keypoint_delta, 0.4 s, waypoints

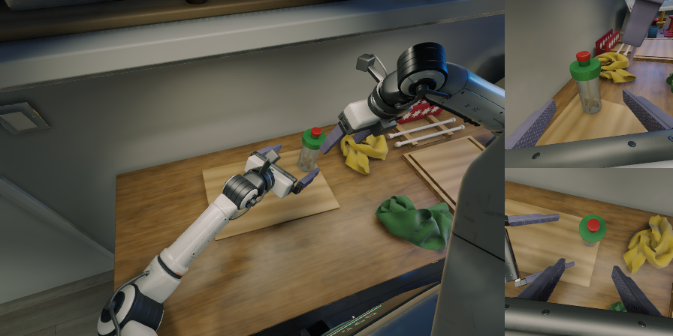R 234 447 415, -11 95 29, 93 0 36, 90. L 136 552 443, 61 40 68, 74 0 -67, 128. Base. Camera 1539, 1 80 60, 100 -1 0

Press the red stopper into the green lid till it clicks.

done
